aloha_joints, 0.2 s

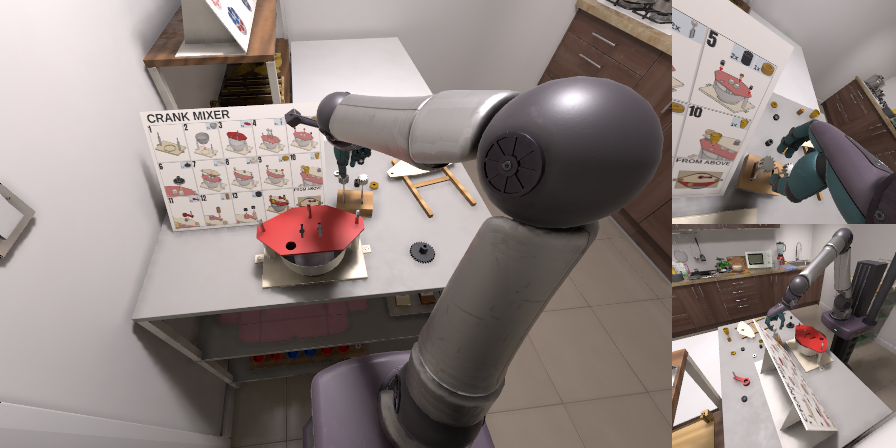R joints 15 17 33 100 -47 45 68, 569 56 153, 0 0 -100, 91 -41 0, 32, tips 15 24 124, 23 71 125, 6 71 125, -10 40 65, -22 39 59. Torso joints 614. Base. Camera 17 145 633, 62 -7 -78, -11 -99 0
[0.255, 0.299, 0.570, 1.742, -0.827, 0.781, 1.180, 0.33, 0.015, 0.024, 0.124, 0.023, 0.071, 0.125, 0.006, 0.071, 0.125, -0.010, 0.040, 0.065, -0.022, 0.039, 0.059, 0.614, 0.000, 0.000, 0.000]

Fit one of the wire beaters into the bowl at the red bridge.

[0.249, 0.312, 0.562, 1.727, -0.836, 0.792, 1.190, 0.38, 0.015, 0.021, 0.125, 0.023, 0.073, 0.126, 0.006, 0.073, 0.126, -0.010, 0.040, 0.065, -0.021, 0.039, 0.059, 0.614, 0.000, 0.000, 0.000]
